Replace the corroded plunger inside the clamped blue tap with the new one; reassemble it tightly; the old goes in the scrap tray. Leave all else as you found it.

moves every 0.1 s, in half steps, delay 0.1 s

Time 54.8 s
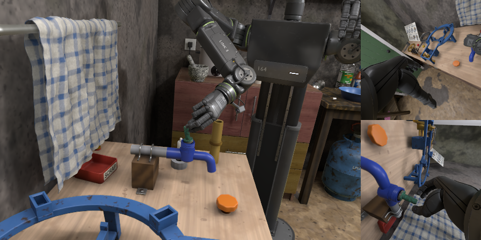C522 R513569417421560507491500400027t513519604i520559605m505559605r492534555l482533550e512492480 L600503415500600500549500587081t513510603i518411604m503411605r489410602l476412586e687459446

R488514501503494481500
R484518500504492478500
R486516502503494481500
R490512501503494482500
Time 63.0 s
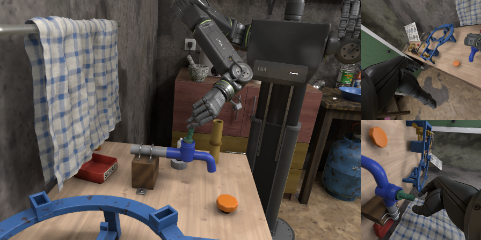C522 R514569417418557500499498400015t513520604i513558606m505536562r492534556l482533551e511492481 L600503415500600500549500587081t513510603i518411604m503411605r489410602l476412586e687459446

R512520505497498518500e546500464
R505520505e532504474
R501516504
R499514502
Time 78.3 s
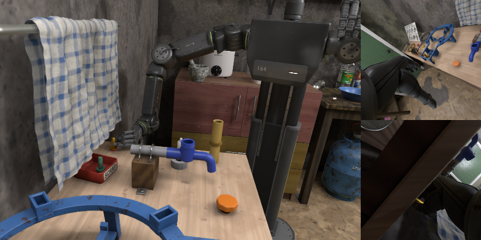C522 R451611464413504451549500413003t512527604i513548605m505537555r492534549l482533545e487541540 L600503415500600500549500587081t513510603i518411604m503411605r489410602l476412586e687459446

R609492490e501504498
R603496488e503510495
R592500489e507520496
R572504490
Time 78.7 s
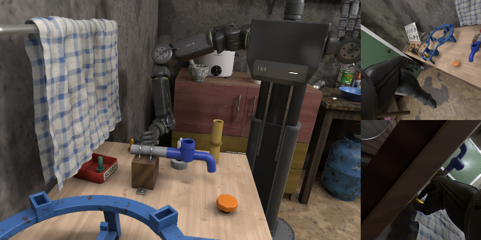C522 R468610462413504451549500413003t512527604i513548605m505538553r492535548l482534544e487542541 L600503415500600500549500587081t513510603i518411604m503411605r489410602l476412586e687459446

R552506494
R531508498
R516510500
hold
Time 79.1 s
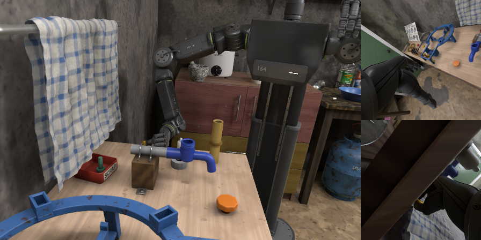C522 R478611461413504451549500413003t512527604i513548605m505538553r492535548l482534544e489545540 L600503415500600500549500587081t513510603i518411604m503411605r489410602l476412586e687459446

hold
hold
hold
hold
Rt501507498i501493498
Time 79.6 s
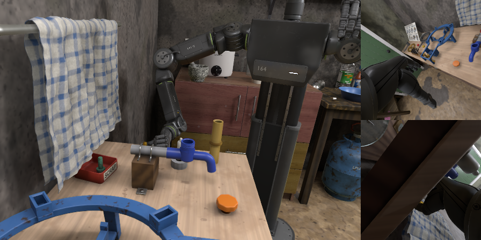C522 R478612461413504451549500413003t512527604i513548605m505538553r492535548l482534544e489546540 L600503415500600500549500587081t513510603i518411604m503411605r489410602l476412586e687459446

Rt501500500i500499500
Rt500499500i500501500
Rt500498500i500501500
Rt500498500i500502500
R501498502502500499500t500498500i500503500
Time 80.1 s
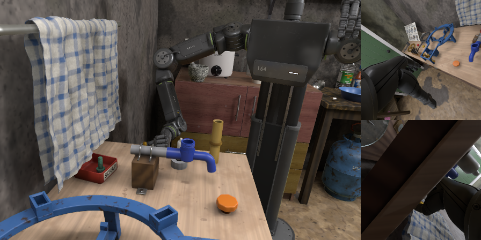C522 R478612461413504451549500413006t512525604i513550605m505538553r492535548l482534544e489546540 L600503415500600500549500587081t513510603i518411604m503411605r489410602l476412586e687459446

R500492500506502492500t500492500i499510500m500499503r500500502l500499502
R500486500510508483500i499510500m500498504r500499503l500499503
R501478498517516466500m500499506
R501474498523524450500i500504500m500500505r500500505
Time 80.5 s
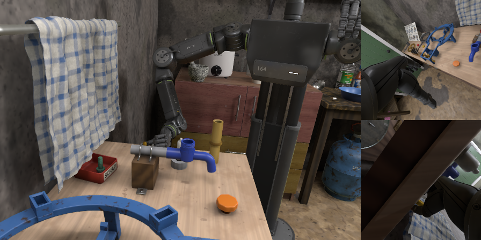C522 R478611461412510453547500412017t512518604i512560605m505536556r492534550l482533546e488543542 L600503415500600500549500587081t513510603i518411604m503411605r489410602l476412586e687459446

R499470496529532432500m500501505r500500504l500500501
R499468496531538417500l500500501
R499464496528542407500m500500502r500500502l500500501
R498464494524546402500l500500501
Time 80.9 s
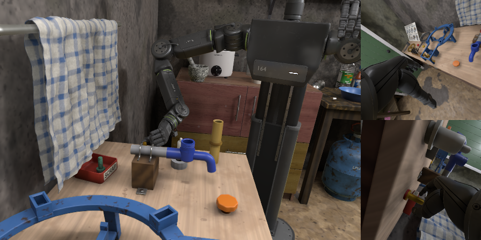C522 R477609461414542470533500406020t512517604i513562605m505537561r492534554l481533547e486536545 L600503415500600500549500587081t513510603i518411604m503411605r489410602l476412586e687459446

R498462494517550400500l501500501
R497462497511552399500l501499502e491446505
R495464497502550404500
R494466500497548409500l500500501
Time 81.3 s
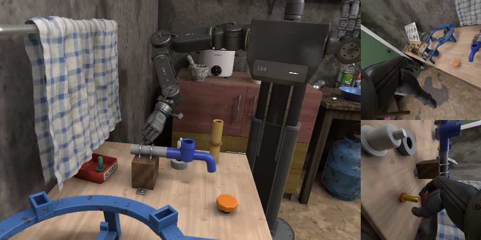C522 R477604461450587498503500400020t512516604i513562605m505536562r492534555l482533549e484526547 L600503415500600500549500587081t513510603i518411604m503411605r489410602l476412586e687459446

R494470500493542425500l500500501
R496476499491536440500
R496484501492526457500
R498490501494518471500
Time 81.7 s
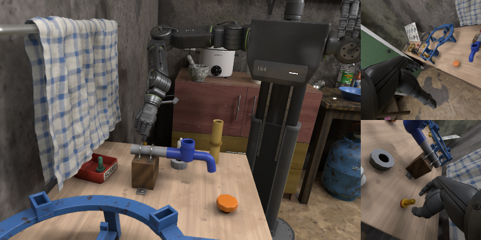C522 R477601461485599502483500402020t512516604i513562605m505536562r492534555l482533550e484523549 L600503415500600500549500587081t513510603i518411604m503411605r489410602l476412586e687459446

R501492502497512480500
hold
R502496501498504494500
hold
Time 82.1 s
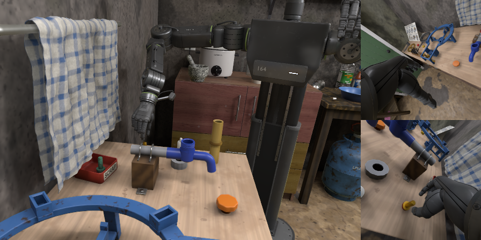C522 R477599460499600500474500403020t512516604i513562605m505536562r492534555l482533550e484522550 L600503415500600500549500587081t513510603i518411604m503411605r489410602l476412586e687459446

hold
hold
Rt500499501i500501501m500500501
Rt500494502i501508502m499501510
Rt500484502i504517501m499511529
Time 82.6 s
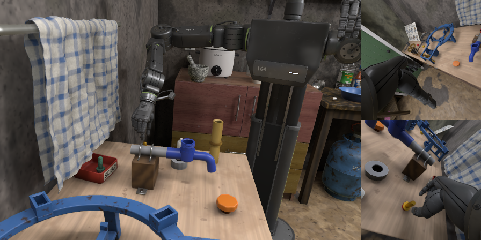C522 R477599460500600500474500404024t512514605i513565606m505536565r492534555l482533550e484522550 L600503415500600500549500587081t513510603i518411604m503411605r489410602l476412586e687459446

Rt501478499i505521499m499536539
Rt501480497i504517497m500546530
Ri504510497m501541513
Rm501523502
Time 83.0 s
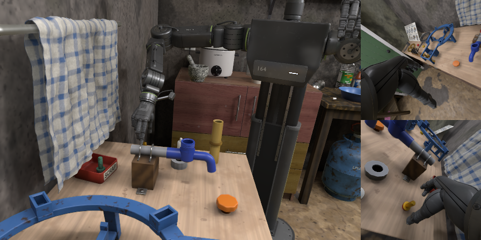C522 R477599460500600500474500404074t513493604i518586605m504574605r492534555l482533550e484522550 L600503415500600500549500587081t513510603i518411604m503411605r489410602l476412586e687459446

hold
hold
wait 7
R500518500t500506501i500501500m500498500
R499534498t500512501i500495500m500493500
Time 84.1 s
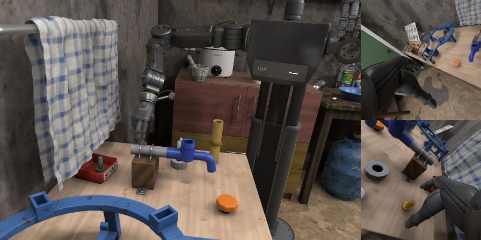C522 R477599460500600500474500404081t513489603i520585605m505589605r492534555l482533550e484522550 L600503415500600500549500587081t513510603i518411604m503411605r489410602l476412586e687459446

R499544498t500516501i500490500m500488500
R501540498t500513500i500490499m500488500
R500530500t500513500i500491499m500488500
R502520501t500514500i500489500m500488500
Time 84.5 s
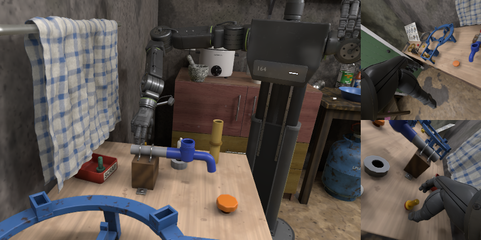C522 R477605460500600500474500404060t513505604i519576606m505578605r492534555l482533550e484524548 L600503415500600500549500587081t513510603i518411604m503411605r489410602l476412586e687459446

Rt500507500i500487500m500488500
Rt500505500i500490500m500489500
Rt500503500m500495500
Rm500496500
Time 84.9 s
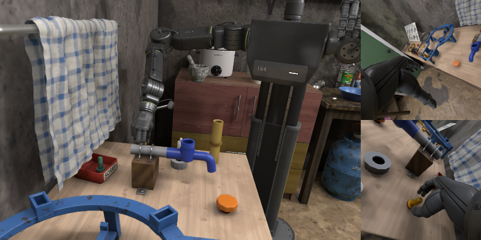C522 R477608460500600500474500404035t513516604i519562605m505564605r492534555l482533550e484525547 L600503415500600500549500587081t513510603i518411604m503411605r489410602l476412586e687459446

Ri500498500
Ri500499500m500499500
Rt500503500i500498500m500498500
Rt500501500m500498500
R500498500t500504500i501496500m500495500
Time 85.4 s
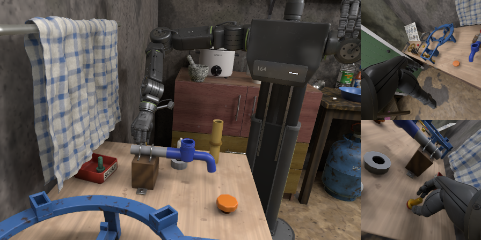C522 R477608460500600500474500404026t513520604i519559605m505559605r492534555l482533550e484525547 L600503415500600500549500587081t513510603i518411604m503411605r489410602l476412586e687459446

Rt500504500i501496500m500495500
Rt500505500i500495500m500495500
Rt500504500i500495500m500495500
Rt499504500i500495500m500495500
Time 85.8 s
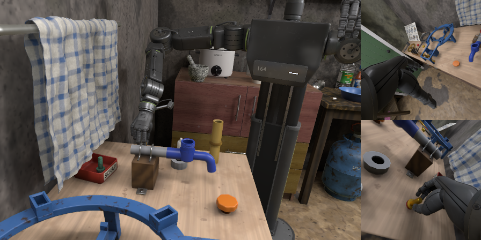C522 R476608460500600500474500404016t513525604i520553605m505553605r492534555l482533550e484525547 L600503415500600500549500587081t513510603i518411604m503411605r489410602l476412586e687459446

Rt499504500i500495500m500495500
Rt500504500i500495500m500495500
Rt500505500i500495500m500495500
Rt500500499m500500499
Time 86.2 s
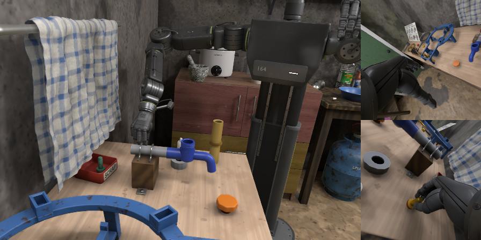C522 R476608460500600500474500404008t512527605i520548606m505548606r492534555l482533550e484525547 L600503415500600500549500587081t513510603i518411604m503411605r489410602l476412586e687459446

R502500501t500506498i499498499m500498498
R502496501t501511496i499497498m500496497r500500498l500500498
R502478501t502512496i499497498m500495498l501500498
R506456498t501509498m500496499r500500497
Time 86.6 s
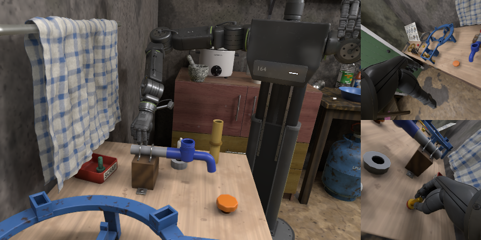C522 R477607460500600500474500404007t513529604i520548605m505548605r492534554l482533549e484525547 L600503415500600500549500587081t513510603i518411604m503411605r489410602l476412586e687459446

R520428482500498500500l501500498
R537410461500494500500m500495498r500500498
R555404439500492500500r500500498l500500498e493474469
R569406420500490500500t501510497i499495498m499494497r500500498l500500498
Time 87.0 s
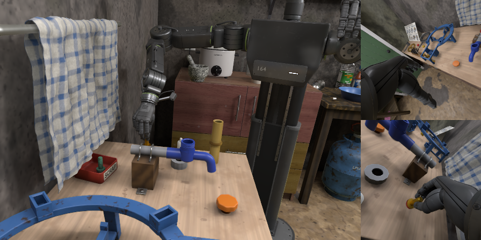C522 R479597456500600500475500403007t513528604i520548605m506548606r492534552l483533547e484523548 L600503415500600500549500587081t513510603i518411604m503411605r489410602l476412586e687459446

R579408411500488500500t501511496i498494498r500500498
R582410406500488500500t501512496r500500498l500500498
R584410406500488500500r500500498l500501498
R584412408500488500500r500501498
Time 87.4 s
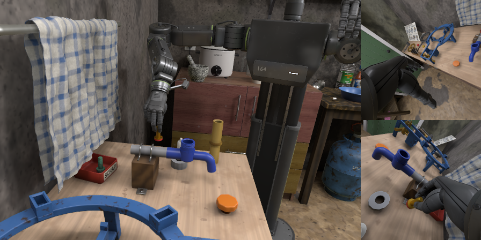C522 R493581440500600500482500402006t513529604i520548605m505548605r492533549l482533544e482519535 L600503415500600500549500587081t513510603i518411604m503411605r489410602l476412586e687459446

R584414406500488500500e509468400 Le498500499
R584420406500488500500e515466398
R579438411500488500500e520474401
R571460422498488501500r499501499l500501499e524482408
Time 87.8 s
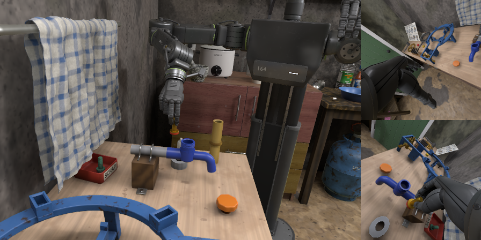C522 R505569425500600500488500401006t513529604i520548605m505548605r492534548l482534544e484514519 L600503415500600500549500587081t513510603i518411604m503411605r489410602l476412586e687459446

R554486441
R535504463
R518512482
R509514493
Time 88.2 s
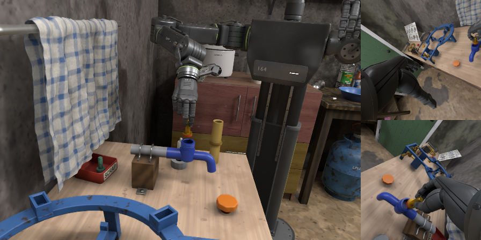C522 R512568417500600500492500400006t513529604i520548605m505548605r491535547l482535543e487513510 L600503415500600500549500587081t513510603i518411604m503411605r489410602l476412586e687459446

hold
hold
hold
hold
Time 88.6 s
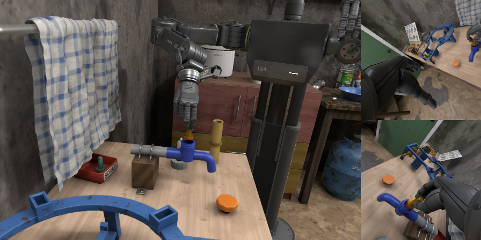C522 R512569417500600500492500400006t513529604i520548605m505548605r491535547l482535543e487514510 L600503415500600500549500587081t513510603i518411604m503411605r489410602l476412586e687459446

Rt500511497r500501500
hold
R499498504
hold
hold
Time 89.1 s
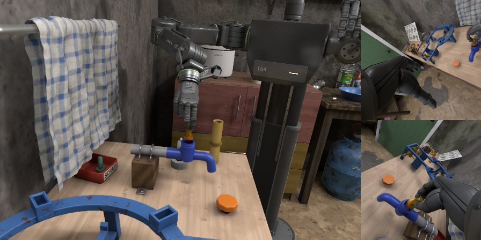C522 R512569417500600499492499400007t512529605i520548605m505548605r491536547l482535543e487514510 L600503415500600500549500587081t513510603i518411604m503411605r489410602l476412586e687459446

hold
R501506504t500513495i499493497m500493497
R501514504t501518493i499491497m500491496
R501520504
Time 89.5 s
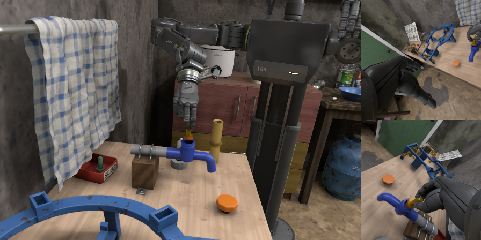C522 R512570417500600499492499400006t512529604i520548605m505548605r491536547l482535543e487514510 L600503415500600500549500587081t513510603i518411604m503411605r489410602l476412586e687459446

R501522502
R501524502i498491496
R501524502
R501522502m499490495
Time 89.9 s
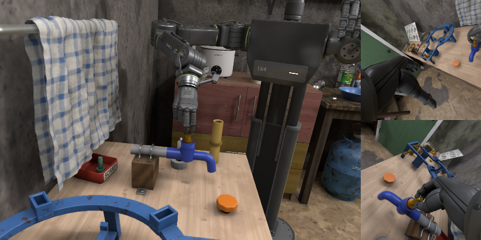C522 R512574417500600500492500400005t511530604i521547605m505548605r491536547l482535543e487516510 L600503415500600500549500587081t513510603i518411604m503411605r489410602l476412586e687459446

R501520502
R501520504
R501518504
R501516502
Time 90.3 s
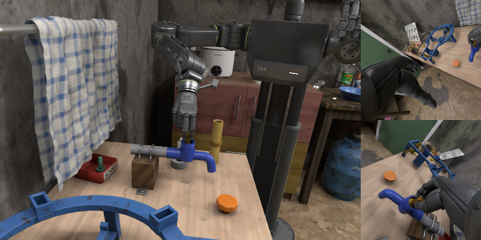C522 R512577417500600500492500400004t511530604i521547605m504547605r491536547l482535543e487518510 L600503415500600500549500587081t513510603i518411604m503411605r489410602l476412586e687459446

R501512502t503517493i497492497
hold
R501510502
R501510502502500499500
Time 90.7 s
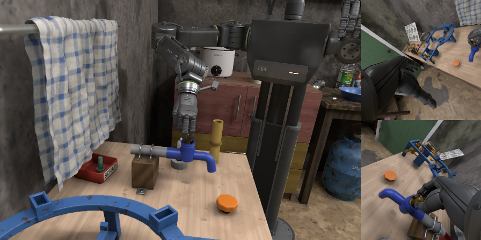C522 R512578417500600499492499400004t511530604i520547605m504547605r491536547l482535543e487518509 L600503415500600500549500587081t513510603i518411604m503411605r489410602l476412586e687459446

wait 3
Rt502509497i499495498m501496498
Rt500499500i500499500m500499500
Ri500501500m500501500
Rt500499500i500502500m499502500
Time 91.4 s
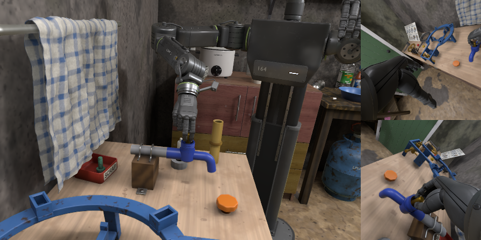C522 R512579417500600500492500400008t511528604i520548605m504547605r491536547l482535543e487519509 L600504415500600500549500587081t513510603i518411604m503411605r489410602l476412586e687459446

R501500502t500499500i500502500m500503500
R501494502t500498500i500503500m500503500
R501478502t501491500i500510500m500511500r500500501l500500502
R501458502t501484500i499515500m501516500r500498505l500499503
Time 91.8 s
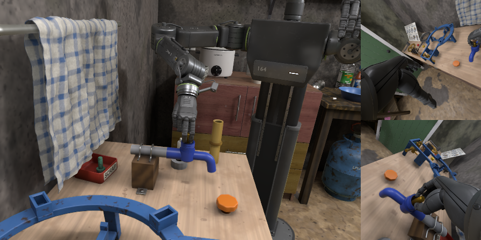C522 R512579417500600500492500400012t511526604i520551605m504551605r491536547l482535543e487519509 L600503415500600500549500587081t513510603i518411604m503411605r489410602l476412586e687459446

R500436506t501489500m501512500r500499504l500498505
R500426516500502500500i500506500l500499503e494464516 Le499500498
R500446550500506500500m501502500r500500502l500500503e487472541
R497478586500512500500e480486570
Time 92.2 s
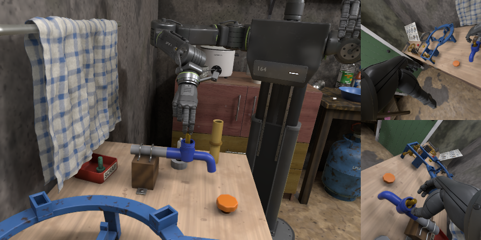C522 R512569419500600500491500400038t512514604i520565605m505564605r492535552l482533547e486514512 L600503415500600500549500587081t513510603i518411604m503411605r489410602l476412586e687459446

R492520612500516500500r500500502e476510592
R491548623500518500500r500500502l501500501e481520601
R492568627502520499500
R494578626502520499500
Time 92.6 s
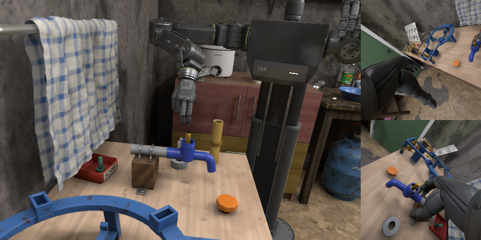C522 R511574437499600499482499402038t512514604i520565605m505565605r492534554l482533549e483516528 L600503415500600500549500587081t513510603i518411604m503411605r489410602l476412586e687459446

R495580624502518499500r500500501l500500501
R496580619500518500500
R496572605500516500500r500499501
R498562588500512500500
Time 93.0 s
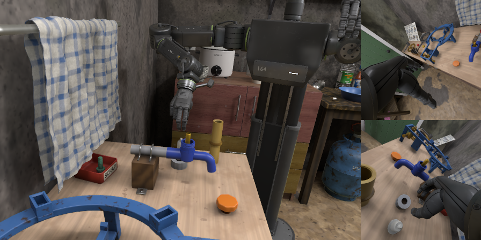C522 R510587456500600499472499404038t512514604i520565605m505565605r492534555l482533550e483521543 L600503415500600500549500587081t513510603i518411604m503411605r489410602l476412586e687459446

R499548563502508499500
R501538539
R502528520
R500518508500502500500
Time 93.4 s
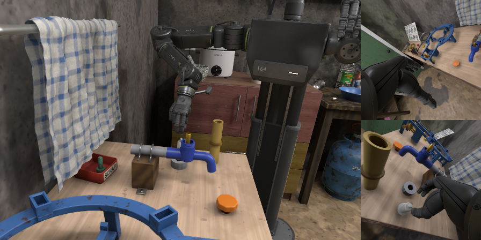C522 R509593464500600500468500405038t512514604i520565605m505565605r492534556l482533550e484523549 L600503415500600500549500587081t513510603i518411604m503411605r489410602l476412586e687459446

R501510504
hold
hold
hold
hold
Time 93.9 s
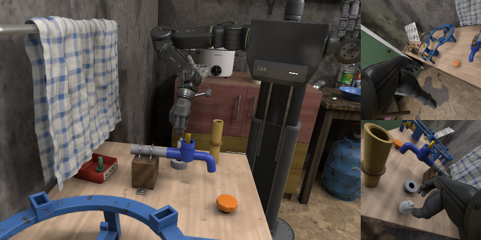C522 R509595464500600500468500405038t512514604i520565605m505565605r492534556l482533550e484524549 L600503415500600500549500587081t513510603i518411604m503411605r489410602l476412586e687459446

hold
R502500499
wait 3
R501516502
R501534502
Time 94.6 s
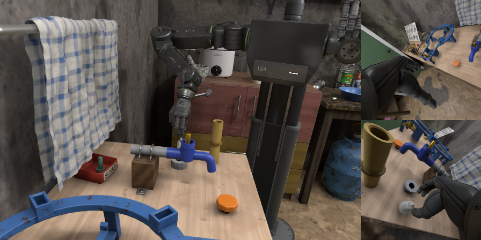C522 R509595464500600500468500405038t512514604i520565605m505565605r492534556l482533550e484524549 L600503415500600500549500587081t513510603i518411604m503411605r489410602l476412586e687459446

R501548502
R501554502
R502548501
R501540502e500512484
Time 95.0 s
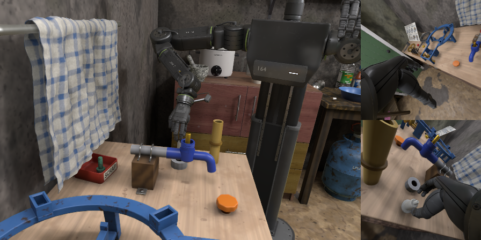C522 R509603464500600500468500405038t512514604i520565605m505565605r492534556l482533550e484527546 L600503415500600500549500587081t513510603i518411604m503411605r489410602l476412586e687459446

R502528501
R502518501
R502510501
hold
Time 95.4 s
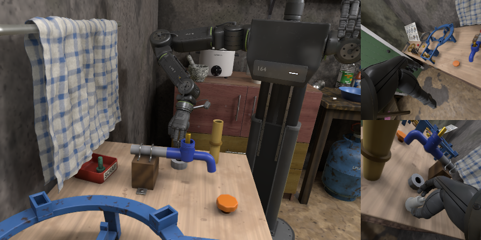C522 R509607464500600500468500405038t512514604i520565605m505565605r492534556l482533550e484528545 L600503415500600500549500587081t513510603i518411604m503411605r489410602l476412586e687459446

hold
hold
hold
Rt500504500i500495500m500496500
R501498504
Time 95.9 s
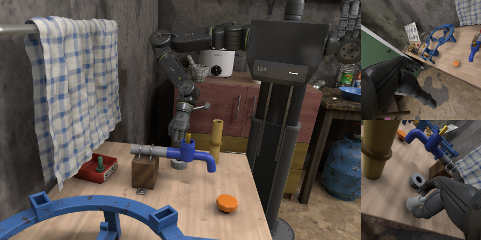C522 R509608464500600500468500405037t512515604i520564605m505564605r492534556l482533550e484528545 L600503415500600500549500587081t513510603i518411604m503411605r489410602l476412586e687459446

Rt500504500i500495500m500496500
Rt500504500i500495500m500496500
Ri500495500m500496500
Rt500503500i500495500m500496500
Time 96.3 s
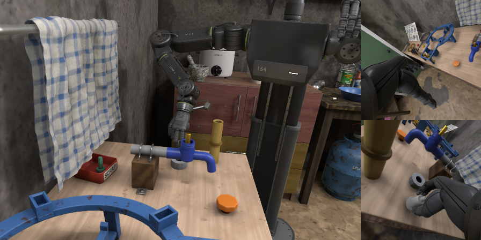C522 R509608464500600500468500405026t513519604i520557605m505559605r492534556l482533550e484528545 L600503415500600500549500587081t513510603i518411604m503411605r489410602l476412586e687459446

Rt500503500i500495500m500496500
Rt500503500i500495500m500496500
Rt500504500i500495500m500496500
R501496502t500499500i499500499m500496500
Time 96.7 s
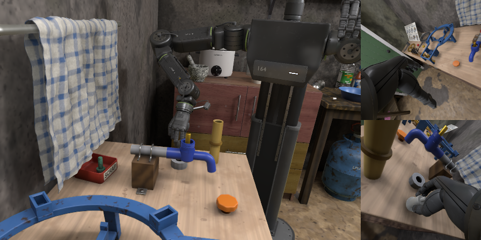C522 R509608464500600500468500405020t512521604i521553606m505555605r492534556l482533550e484528545 L600503415500600500549500587081t513510603i518411604m503411605r489410602l476412586e687459446

R502480501t500503499i499497499m500499499
R501458498t501510497i499495498m500497498r500500498l500500499
R503428481500496500500t502517496i499492498m500496498l501500498
R503406460500494500500t501512498i499494499m500496499r500500497
